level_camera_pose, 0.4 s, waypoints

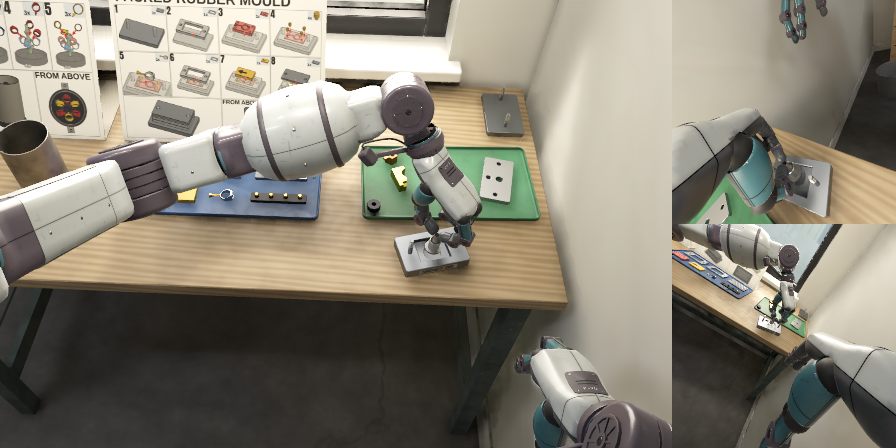R 252 740 264, 0 100 0, 10 0 100, 119, tips 21 -14 152, 30 130 154, 6 130 155. L 188 852 627, -2 100 -1, -79 -1 61, 0, tips 24 -44 133, 27 -69 136, 9 -55 79. Base. Camera 916, 1 79 61, 100 -1 0
R563685316500600500510500600119t500500500i500500500m500500500 L547713407498600499421499561000t500500500i500500500m500500500 B500500500

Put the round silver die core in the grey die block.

L547715407499600499421499561000t501491496i501507496
